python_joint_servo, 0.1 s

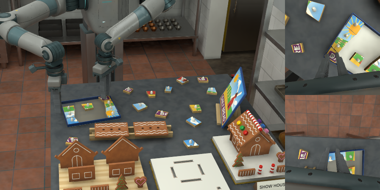R joints 90 56 -91 85 -90 89 -43, 651 -444 79, 0 0 -100, -95 31 0, 22. L joints 105 -15 -118 75 114 -64 119, 549 -203 37, 0 0 -100, 61 -79 0, 22. Torso joints 669. Base. Camera 2128 -719 1048, -78 35 -52, 39 92 3
right.servo_j([1.574, 0.980, -1.583, 1.490, -1.570, 1.556, -0.743])
right.gripper.move(0.022)
left.servo_j([1.830, -0.263, -2.062, 1.316, 1.984, -1.116, 2.083])
left.gripper.move(0.022)
torso.move(0.669)
base.move(0.000, 0.000, 0.000)

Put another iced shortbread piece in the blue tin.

right.servo_j([1.567, 0.968, -1.579, 1.634, -1.582, 1.551, -0.728])
left.servo_j([1.854, -0.221, -2.029, 1.350, 1.998, -1.141, 2.039])
